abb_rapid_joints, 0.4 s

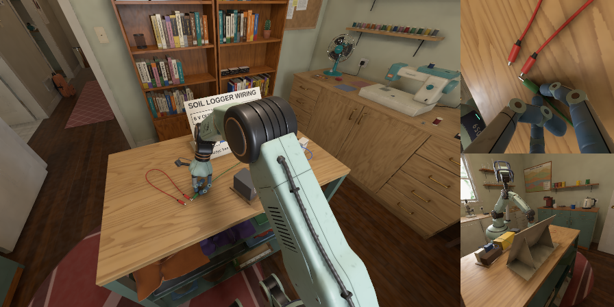R joints 2 33 84 21 65 48, 497 66 820, -19 33 -92, 45 -81 -38, 21, tips 0 28 101, 12 7 147, -12 7 147. Torso joints 155. Base. Camera 54 168 1413, 65 -38 -66, -51 -86 0
MoveAbsJ [1.7,33.4,84.5,21.4,64.7,47.6], vmax, fine, tool0;
g_MoveTo 20.8;
Set_thumb [0.0,28.1,101.4];
Set_index [11.9,6.7,146.6];
Set_middle [-11.7,6.7,146.6];
Set_torso [155.0];
Set_base [0.0,0.0,0.0];

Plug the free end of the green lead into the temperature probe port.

MoveAbsJ [1.7,33.6,84.5,21.5,64.6,47.5], vmax, fine, tool0;
g_MoveTo 18.1;
Set_thumb [0.0,27.7,101.7];
Set_index [11.9,7.2,146.5];
Set_middle [-3.6,2.2,141.0];
Set_base [0.0,0.2,0.0];
